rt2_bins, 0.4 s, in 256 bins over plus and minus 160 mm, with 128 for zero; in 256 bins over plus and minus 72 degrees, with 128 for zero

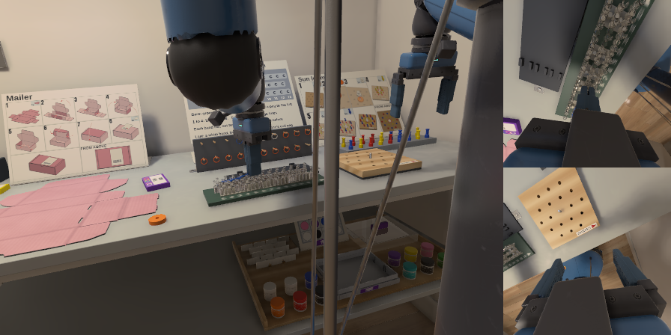R 435 -186 163, 14 0 -99, 0 -100 0, 94. L 412 197 57, -1 0 -100, -87 -49 0, 1. Base. Camera -223 172 250, 96 4 -28, 2 -100 -8

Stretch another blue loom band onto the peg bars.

0 128 128 128 128 128 128 0 122 127 128 127 127 75 241 128 128 128
